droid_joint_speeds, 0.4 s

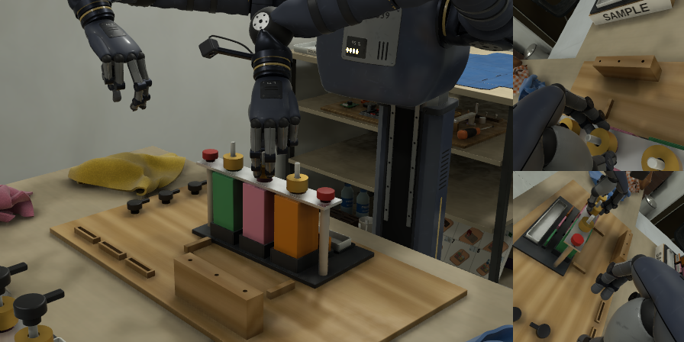R joints 98 51 -89 82 122 -74 -52, 568 -227 1028, 0 0 -100, 17 99 0, 50, tips 15 14 124, 23 79 126, 6 79 125, -10 41 66, -21 39 59. L joints 114 13 -116 99 78 -85 121, 553 59 963, -1 0 -100, -79 -61 1, 23, tips 17 -27 124, 24 -64 125, 5 -66 125, -10 -40 62, -21 -39 56. Torso joints 647. Base. Camera 1445 732 1371, -74 -57 -35, -61 79 0

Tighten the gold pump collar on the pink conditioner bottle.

[0.00, 0.00, 0.00, 0.00, 0.00, 0.00, 0.00, 0.48, 0.000, 0.000, 0.000, 0.000, 0.000, 0.000, 0.000, 0.000, 0.000, 0.000, 0.000, 0.000, 0.000, 0.000, 0.000, 0.00, 0.59, -0.01, 0.38, -0.40, 1.09, -1.64, 0.91, -0.002, -0.001, 0.000, 0.000, 0.000, 0.000, 0.000, 0.000, 0.000, 0.000, 0.000, -0.004, -0.001, 0.000, -0.005, 0.000, 0.000, 0.000, 0.000]
